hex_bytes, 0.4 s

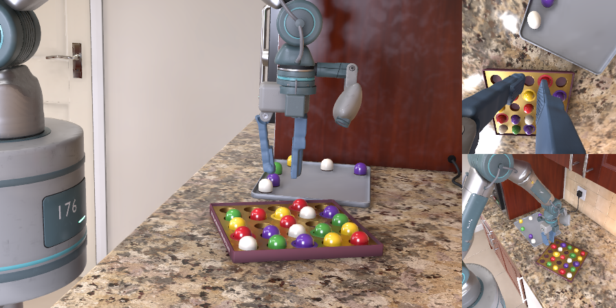R 110 282 1086, -1 100 0, 100 1 -8, 26. Camera 361, 1 23 97, 100 -2 0

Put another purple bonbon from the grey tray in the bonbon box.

CC176F81E8008007FFB57
